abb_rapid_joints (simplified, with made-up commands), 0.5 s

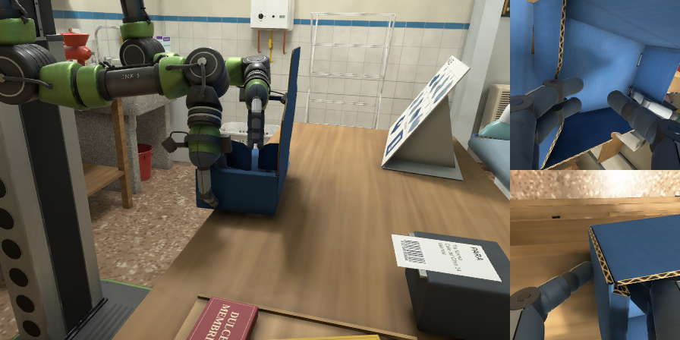R joints -13 1 97 -34 -96 -84, 484 -175 887, 9 13 -99, -9 99 12, 4, tips 0 -8 141, 12 13 144, -12 13 145. L joints -1 0 92 77 -75 96, 512 25 951, 16 -60 -79, 20 -76 62, 24, tips 0 21 145, 12 -20 147, -12 -20 147. Torso joints 740. Base. Camera 715 -779 1206, -23 90 -37, 97 25 3
T_ROB_R: MoveAbsJ [-13.1,0.8,97.0,-33.9,-96.5,-84.0], v10, fine, tool0;
T_ROB_R: g_MoveTo 3.5;
T_ROB_R: Set_thumb [0.0,-7.7,140.9];
T_ROB_R: Set_index [11.5,13.0,144.2];
T_ROB_R: Set_middle [-11.5,12.9,144.7];
T_ROB_L: MoveAbsJ [-1.3,0.1,92.2,77.2,-75.0,95.5], v10, fine, tool0;
T_ROB_L: g_MoveTo 24.0;
T_ROB_L: Set_thumb [0.0,21.1,145.5];
T_ROB_L: Set_index [11.5,-19.7,146.8];
T_ROB_L: Set_middle [-11.5,-20.3,147.0];
Set_torso [740.1];
Set_base [0.0,0.0,0.0];

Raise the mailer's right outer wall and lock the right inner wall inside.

T_ROB_R: MoveAbsJ [-12.4,0.8,97.1,-33.1,-96.2,-84.5], v10, fine, tool0;
T_ROB_R: g_MoveTo 0.0;
T_ROB_R: Set_thumb [0.0,4.1,135.7];
T_ROB_R: Set_index [11.5,-3.2,137.5];
T_ROB_R: Set_middle [-11.5,-5.1,137.7];
T_ROB_L: MoveAbsJ [-1.2,0.0,91.7,77.4,-75.1,95.1], v10, fine, tool0;
T_ROB_L: g_MoveTo 27.8;
T_ROB_L: Set_thumb [0.0,20.9,144.7];
T_ROB_L: Set_index [11.5,-22.6,147.0];
T_ROB_L: Set_middle [-11.5,-25.3,148.0];
Set_base [0.0,-0.2,0.0];
